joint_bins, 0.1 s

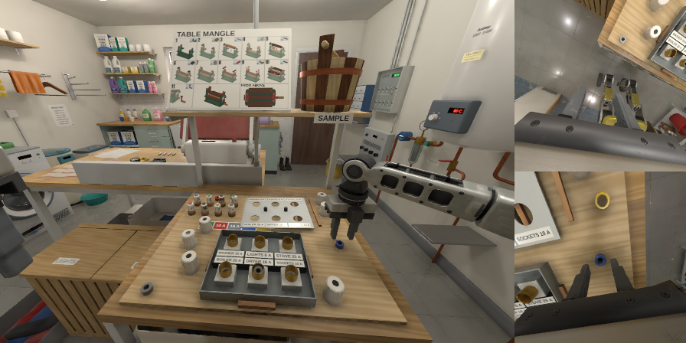R joints 83 61 -82 94 87 -93 47, 463 -332 60, 0 0 -100, -23 -97 0, 38. L joints 152 59 -117 120 -51 100 -123, 305 242 266, 0 1 -100, 0 -100 -1, 50. Torso joints 407. Base. Head -11 23. Camera 131 -17 426, 90 -17 -40, -19 -98 0

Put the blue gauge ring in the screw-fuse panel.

125 128 127 127 126 132 128 87 128 128 128 128 128 128 128 115 128 128 128 128 128 128
